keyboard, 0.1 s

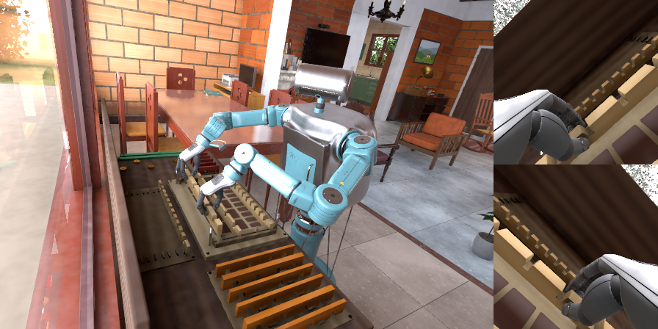R -170 507 983, 0 100 2, -89 1 -46, 11, tips 15 33 125, 24 59 126, 6 60 125. L -57 513 766, 0 100 3, 89 -1 46, 11, tips 15 -35 124, 24 -61 125, 7 -61 125. Base. Camera 586, 5 40 92, 99 -13 0

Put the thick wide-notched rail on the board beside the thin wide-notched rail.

R> f4 x11 L> f4 w1 j1 x11
